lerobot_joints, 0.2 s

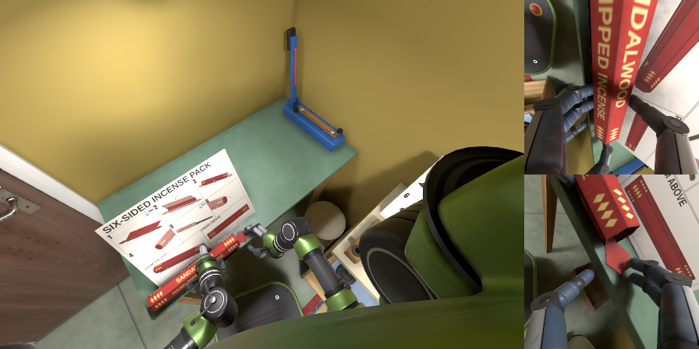R joints -6 -29 115 31 -86 -14, 360 -64 820, 57 57 -60, 78 -13 62, 50, tips 0 -34 145, 12 33 147, -12 33 147. L joints -66 -33 121 -67 -75 -82, 334 75 856, 46 -6 -88, 85 29 43, 43, tips 0 30 145, 12 -30 147, -12 -30 147. Torso joints 668. Base. Head -20 57. Camera 129 -24 1661, 49 -19 -85, -34 -94 1
{"right_j1.pos": -6.1, "right_j2.pos": -29.0, "right_j3.pos": 114.7, "right_j4.pos": 31.4, "right_j5.pos": -85.9, "right_j6.pos": -13.7, "right_grip.pos": 39, "right_thumb_x.pos": 0.0, "right_thumb_y.pos": -33.7, "right_thumb_z.pos": 145.0, "right_index_x.pos": 11.5, "right_index_y.pos": 33.2, "right_index_z.pos": 147.0, "right_middle_x.pos": -11.5, "right_middle_y.pos": 32.6, "right_middle_z.pos": 146.5, "left_j1.pos": -65.7, "left_j2.pos": -33.0, "left_j3.pos": 120.7, "left_j4.pos": -67.3, "left_j5.pos": -74.7, "left_j6.pos": -81.8, "left_grip.pos": 34, "left_thumb_x.pos": 0.0, "left_thumb_y.pos": 29.7, "left_thumb_z.pos": 145.1, "left_index_x.pos": 11.5, "left_index_y.pos": -29.9, "left_index_z.pos": 146.7, "left_middle_x.pos": -11.5, "left_middle_y.pos": -30.4, "left_middle_z.pos": 146.6, "t1.pos": 667.6, "forward.pos": 0.0, "left.pos": 0.0, "turn_left.pos": 0.0, "pan.pos": -20.1, "tilt.pos": 57.2}

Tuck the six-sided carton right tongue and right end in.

{"right_j1.pos": -2.5, "right_j2.pos": -28.4, "right_j3.pos": 113.0, "right_j4.pos": 36.1, "right_j5.pos": -88.3, "right_j6.pos": -17.0, "right_grip.pos": 40, "right_thumb_x.pos": 0.0, "right_thumb_y.pos": -34.0, "right_thumb_z.pos": 145.1, "right_index_x.pos": 11.5, "right_index_y.pos": 33.2, "right_index_z.pos": 146.0, "right_middle_x.pos": -11.5, "right_middle_y.pos": 32.9, "right_middle_z.pos": 146.5, "left_j1.pos": -65.6, "left_j2.pos": -32.9, "left_j3.pos": 120.6, "left_j4.pos": -67.2, "left_j5.pos": -74.7, "left_j6.pos": -82.0, "left_grip.pos": 22, "left_thumb_x.pos": 0.0, "left_thumb_y.pos": 20.4, "left_thumb_z.pos": 143.1, "left_index_x.pos": 11.5, "left_index_y.pos": -22.1, "left_index_z.pos": 144.7, "left_middle_x.pos": -11.5, "left_middle_y.pos": -22.6, "left_middle_z.pos": 145.1, "t1.pos": 667.5, "forward.pos": 0.0, "left.pos": 0.1, "turn_left.pos": 0.0, "pan.pos": -20.2, "tilt.pos": 57.2}
